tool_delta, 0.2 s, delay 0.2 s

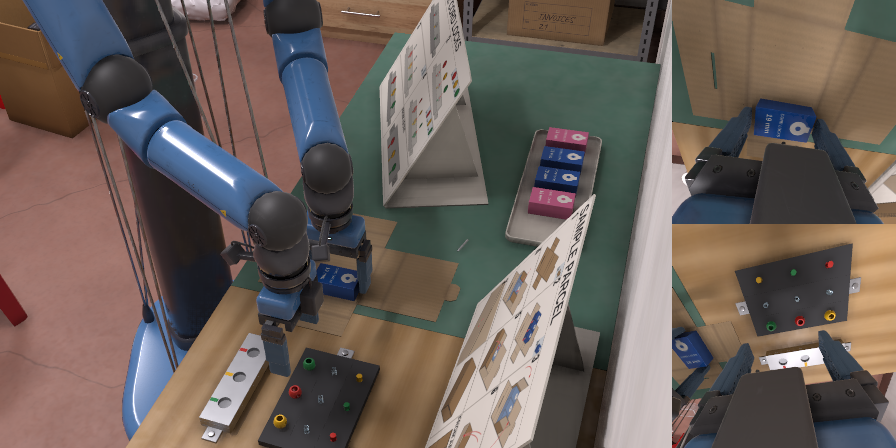R -117 918 832, 0 100 0, -36 0 -93, 94. L -60 984 1028, 0 100 0, 94 0 -35, 88. Base. Camera 1012, -4 65 76, 100 6 0

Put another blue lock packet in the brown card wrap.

R500500500 L501504476500500500504 B500500500
